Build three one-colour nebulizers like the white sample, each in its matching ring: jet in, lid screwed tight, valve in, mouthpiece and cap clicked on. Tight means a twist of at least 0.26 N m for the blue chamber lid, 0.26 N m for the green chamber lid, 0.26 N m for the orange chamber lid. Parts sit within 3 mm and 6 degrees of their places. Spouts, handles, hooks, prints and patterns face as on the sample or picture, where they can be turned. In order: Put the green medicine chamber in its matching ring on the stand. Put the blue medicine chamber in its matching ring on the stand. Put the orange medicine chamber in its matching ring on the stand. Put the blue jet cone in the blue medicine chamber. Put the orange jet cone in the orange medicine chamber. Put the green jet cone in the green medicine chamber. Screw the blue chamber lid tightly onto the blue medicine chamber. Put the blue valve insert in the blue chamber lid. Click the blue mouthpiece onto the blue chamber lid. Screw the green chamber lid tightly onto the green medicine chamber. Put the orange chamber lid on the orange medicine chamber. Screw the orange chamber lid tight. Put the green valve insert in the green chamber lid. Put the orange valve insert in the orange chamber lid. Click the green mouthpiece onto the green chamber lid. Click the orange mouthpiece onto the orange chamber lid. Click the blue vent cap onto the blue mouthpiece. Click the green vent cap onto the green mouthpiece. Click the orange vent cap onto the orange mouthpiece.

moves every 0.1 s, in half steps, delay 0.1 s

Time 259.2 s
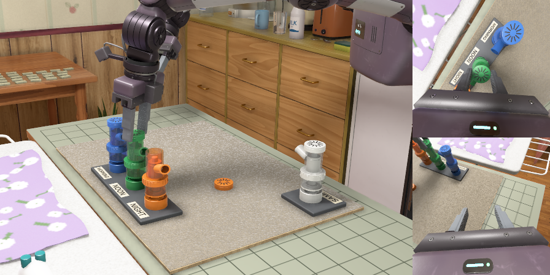C520 R460585608464571439414500551058e554524684 L466591514486599508548499588040e550511497

hold
hold
L506500498
hold
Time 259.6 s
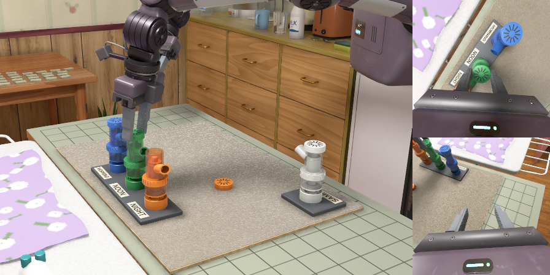C520 R460585608464571439414500551058e554524684 L465591515485599509548499588040e550511496

L506500496500498502500
L506504498
L506512498500500498500
L506520496
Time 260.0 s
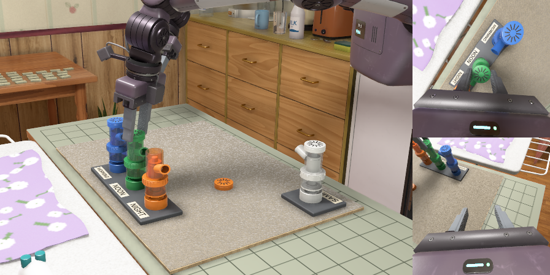C520 R460585608464571439414500551058e554524684 L466592515484598509547500588040e551511495

L506530496498500496500
L506536494
L508540495
hold
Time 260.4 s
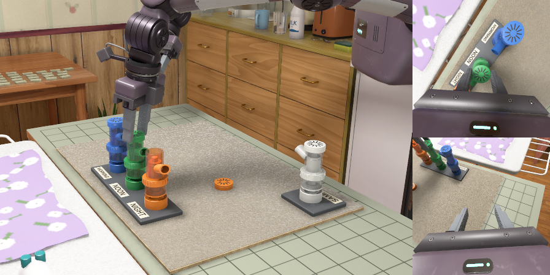C520 R461584608463570439414500551058e554524684 L466592515485598508547500588040e550512496

hold
hold
hold
L506526498
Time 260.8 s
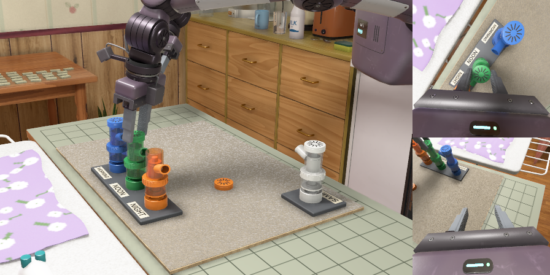C520 R461585608463570439414500551058e553524683 L466592514484598509547500588040e550512496

L504512498498502498500
L504500500500502500500
L506492500
L506490500
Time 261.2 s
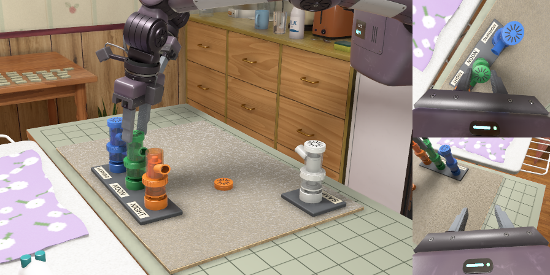C520 R460585608464571439414500551058e554524683 L465592515485599508548500588040e550512496

hold
hold
hold
hold
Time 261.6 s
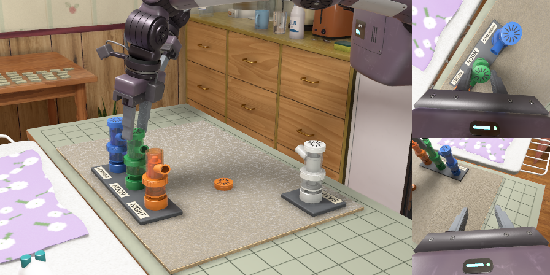C520 R460585608463570439414500552058e554524684 L466591515485598508548500588040e550511495

L504502498
L504504498
L506504498
L506504498500498500514
